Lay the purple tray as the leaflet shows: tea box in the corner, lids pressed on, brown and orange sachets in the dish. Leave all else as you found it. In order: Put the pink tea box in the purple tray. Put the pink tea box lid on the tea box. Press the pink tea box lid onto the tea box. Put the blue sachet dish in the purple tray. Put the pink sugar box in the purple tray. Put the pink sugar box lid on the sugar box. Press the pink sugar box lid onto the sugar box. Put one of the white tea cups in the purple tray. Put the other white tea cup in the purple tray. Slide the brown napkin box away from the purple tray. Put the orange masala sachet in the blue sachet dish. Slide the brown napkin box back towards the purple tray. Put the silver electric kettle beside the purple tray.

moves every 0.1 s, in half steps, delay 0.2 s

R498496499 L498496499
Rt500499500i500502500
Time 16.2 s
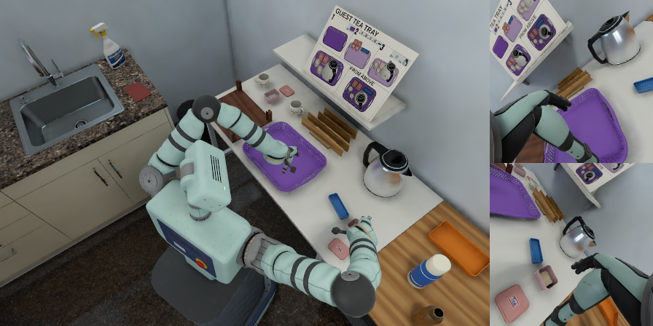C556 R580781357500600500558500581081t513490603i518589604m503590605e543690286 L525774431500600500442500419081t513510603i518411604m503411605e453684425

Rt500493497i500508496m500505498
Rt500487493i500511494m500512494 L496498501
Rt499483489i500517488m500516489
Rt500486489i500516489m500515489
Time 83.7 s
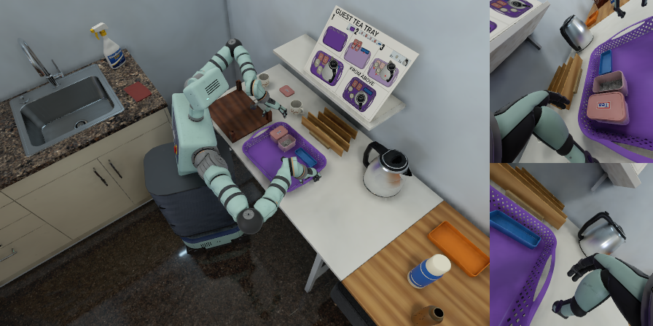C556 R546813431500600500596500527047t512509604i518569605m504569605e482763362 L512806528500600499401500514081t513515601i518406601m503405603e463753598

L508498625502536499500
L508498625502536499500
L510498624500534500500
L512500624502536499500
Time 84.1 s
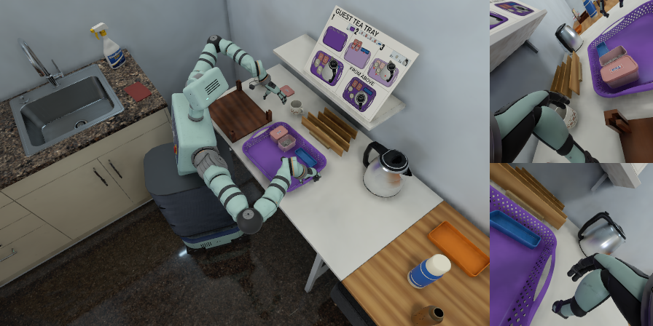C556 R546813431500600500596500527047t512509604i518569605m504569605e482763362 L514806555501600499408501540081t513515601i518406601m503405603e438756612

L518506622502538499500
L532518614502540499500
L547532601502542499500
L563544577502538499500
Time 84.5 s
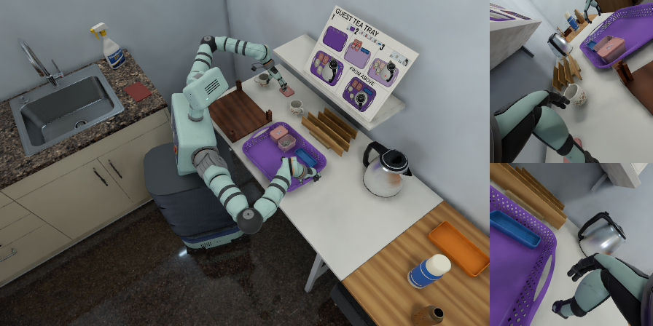C556 R546813431500600500596500527047t512509604i518569605m504569605e482763362 L518807583500600499422501563081t513515601i518406601m503405603e429758615

L567548549502532499500
L553538522502524499500
L533524507502514499500
L515508500504506499500
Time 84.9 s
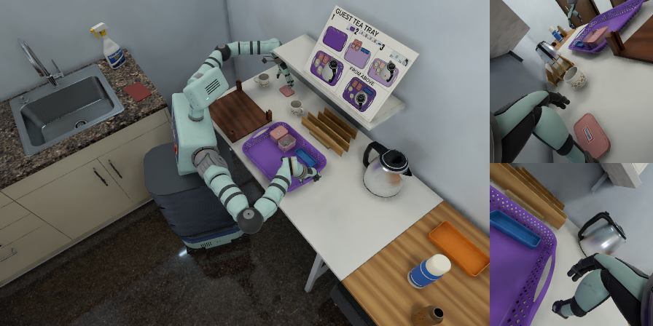C556 R546813431500600500596500527047t512509604i518569605m504569605e482763362 L532817599500600498441502581081t513515601i518406601m503405603e446769611

L501500498
hold
hold
hold
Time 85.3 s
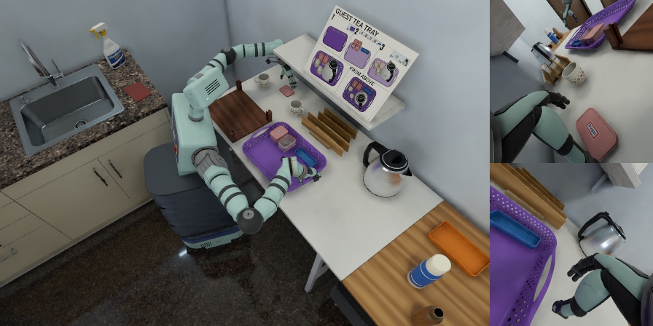C556 R546813431500600500596500527047t512509604i518569605m504569605e482763362 L535819599500600499445501583081t513515601i518406601m503405603e453772607

hold
hold
L499496496
hold
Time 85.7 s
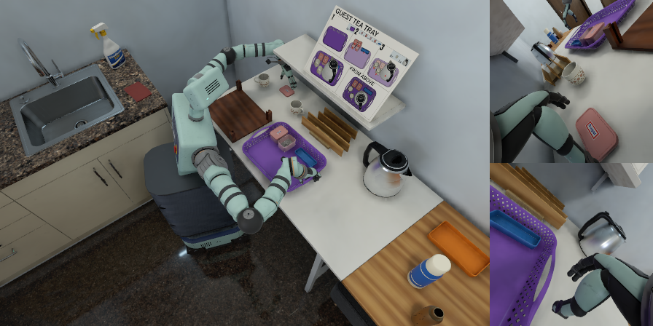C556 R546813431500600500596500527047t512509604i518569605m504569605e482763362 L535819599500600499445501583081t513515601i518406601m503405603e453772607

hold
hold
L497516497
L496534495
L496542495
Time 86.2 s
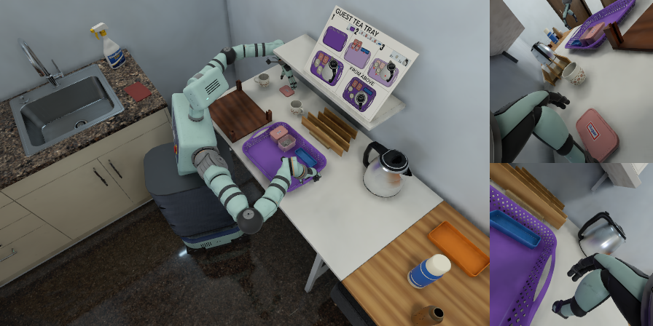C556 R546813431500600500596500527047t512509604i518569605m504569605e482763362 L535819599500600499445501583081t513515601i518406601m503405603e453772607

L496544495499500498500
L497538497
L498528499
L498512499
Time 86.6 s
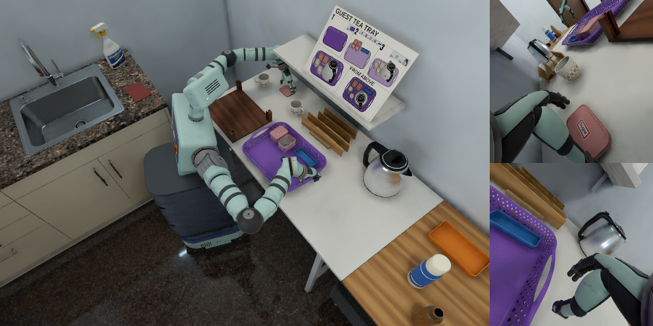C556 R546813431500600500596500527047t512509604i518569605m504569605e482763362 L535828598501600499445501583081t513515601i518406601m503405603e453777607

hold
hold
Lt500494503i500504503m500506503
Lt500489504i500509504m500511503
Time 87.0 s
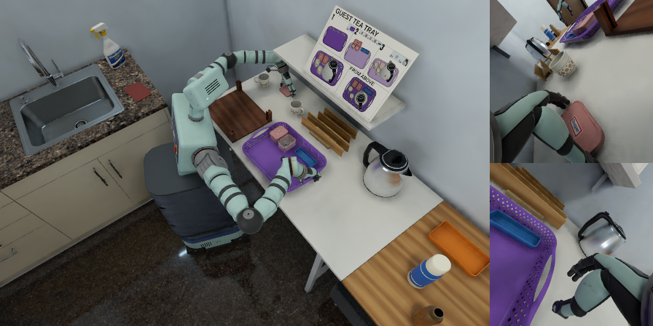C556 R546813431500600500596500527047t512509604i518569605m504569605e482763362 L535832598501600499445502583081t513515601i518406601m503405603e453779607

Lt500491503i500508503m500508502
Lt500496501i500502500m500502500
Lt500497501i500499500
Lt500495501i500502501m500502501
